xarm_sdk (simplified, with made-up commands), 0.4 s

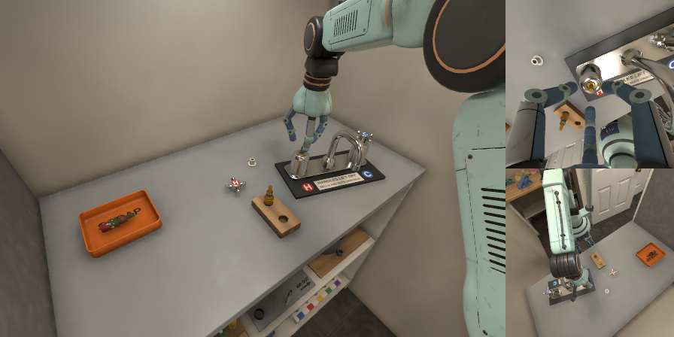R 480 -219 124, 1 0 -100, -95 -32 -1, 44, tips 0 -30 147, 26 14 147, -26 16 147. Base. Camera 122 237 490, 60 -48 -64, -59 -80 5
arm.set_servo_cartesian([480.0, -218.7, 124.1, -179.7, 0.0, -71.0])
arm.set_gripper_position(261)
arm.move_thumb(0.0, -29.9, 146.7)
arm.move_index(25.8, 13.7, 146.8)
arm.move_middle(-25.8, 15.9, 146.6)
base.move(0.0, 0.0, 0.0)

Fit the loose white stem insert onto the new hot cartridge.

arm.set_servo_cartesian([536.1, -178.0, 128.4, -179.7, 0.0, -42.6])
arm.set_gripper_position(194)
arm.move_thumb(0.0, -24.4, 146.8)
arm.move_index(19.9, 11.3, 146.6)
arm.move_middle(-21.1, 11.9, 146.6)
